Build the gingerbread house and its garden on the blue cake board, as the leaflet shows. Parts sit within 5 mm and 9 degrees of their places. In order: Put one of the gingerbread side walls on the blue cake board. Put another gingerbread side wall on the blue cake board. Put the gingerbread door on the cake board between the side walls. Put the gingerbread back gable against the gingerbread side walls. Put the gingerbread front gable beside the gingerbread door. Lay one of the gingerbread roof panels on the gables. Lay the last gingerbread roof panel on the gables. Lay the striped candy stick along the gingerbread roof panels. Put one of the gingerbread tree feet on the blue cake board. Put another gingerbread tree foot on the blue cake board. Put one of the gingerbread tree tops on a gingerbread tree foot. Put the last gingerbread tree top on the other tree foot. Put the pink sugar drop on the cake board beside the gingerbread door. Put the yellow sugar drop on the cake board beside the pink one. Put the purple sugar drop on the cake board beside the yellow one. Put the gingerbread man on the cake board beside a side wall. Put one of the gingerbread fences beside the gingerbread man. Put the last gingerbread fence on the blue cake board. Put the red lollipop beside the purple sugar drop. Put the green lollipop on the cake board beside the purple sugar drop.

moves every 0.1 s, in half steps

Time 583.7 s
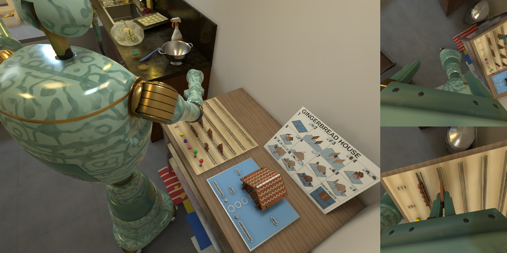C551 R512719469500600500588500547006e508656397 L393610460500600500596500472110e323562440

R500494500
R500474498
R503448493
R512430477
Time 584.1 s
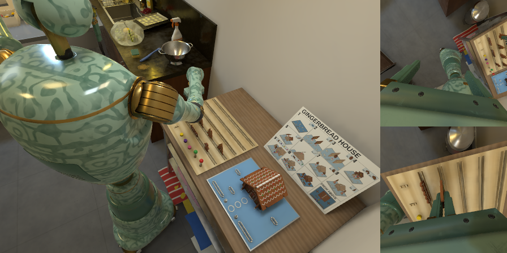C551 R512713468500600500588500547006e509656396 L393610460500600500596500472110e323562440

R522426459
R538444433
R548466415
R554486404
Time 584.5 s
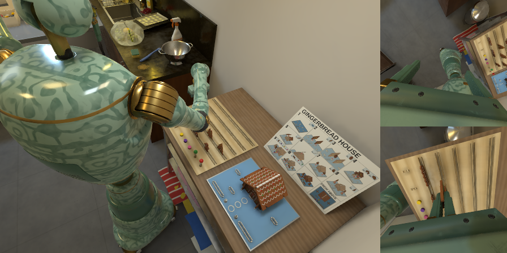C551 R519701456500600501588500547006e515660384 L393610460500600500596500472110e323562440

R558498401
R558504401
R558504401e538502407
R555504399e532498406
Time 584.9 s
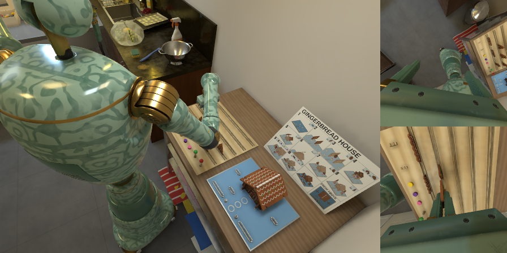C551 R531701435500600501588500547006e524662365 L393610460500600500596500472110e323562440

R557504399e528492405
R558504401e524488405
R558502401e518486407
R556502401e511484410
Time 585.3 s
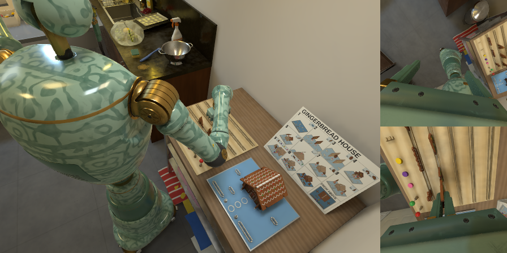C551 R541701417500600501588500547006e529660344 L393610460500600500596500472110e323562440

R556504401e501482414
R558504401e492484420
R558502401e487486425
R556502401e482488432
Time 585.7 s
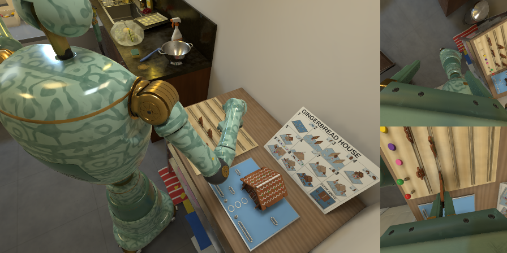C551 R554702393500600501588500547006e527657327 L393610460500600500596500472110e323562440

R556504403e478490441
R555510405e474494452
R551520410e472500463
R542540426e469510480
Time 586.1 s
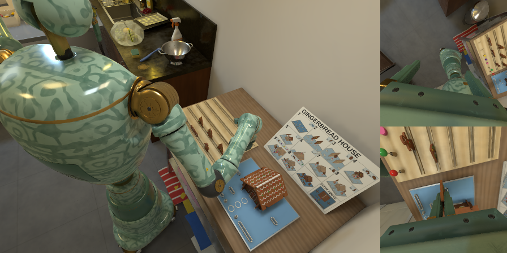C551 R565704373500600500588500547006e522656316 L393610460500600500596500472110e323562440

R532558447e471518496
R518562470e475520507
R507554486e480518512
R501534496
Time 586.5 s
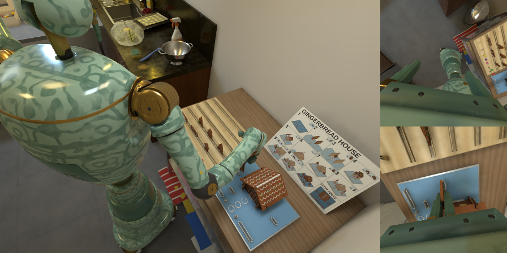C551 R570715365500600500588500547006e517660317 L393610460500600500596500472110e323562440

R500514500
hold
R498502500
hold
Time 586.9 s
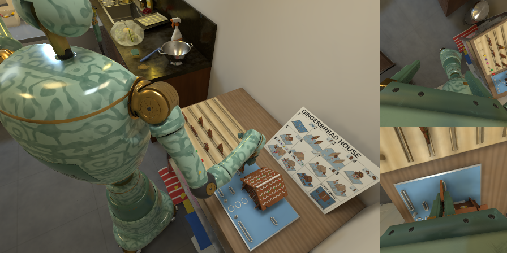C551 R570717365500600500588500547006e516660317 L393610460500600500596500472110e323562440

hold
hold
R500512498
R500522498
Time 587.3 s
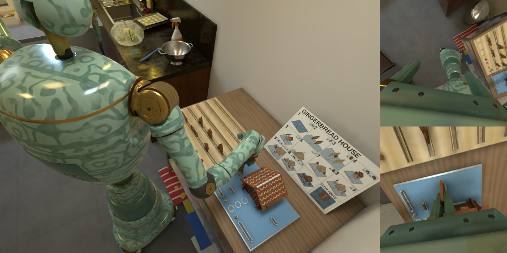C551 R570719365500600500588500547006e516660317 L393610460500600500596500472110e323562440

R500524498500500498500
R500518500
R500512500
R500506500
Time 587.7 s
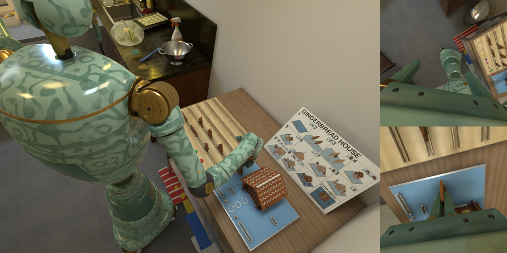C551 R570723365501600500588499547006e515661318 L393610460500600500596500472110e323562440

R500504500
R500506500
R500506500
R500506500
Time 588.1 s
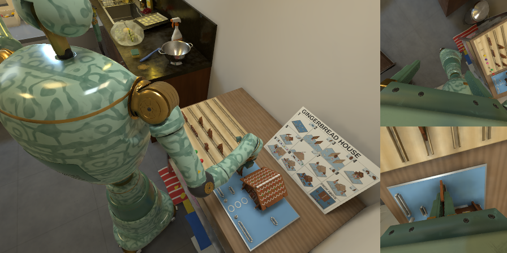C551 R570724365501600500588499547006e515662319 L393610460500600500596500472110e323562440

R500504500
R500504498
hold
hold
hold
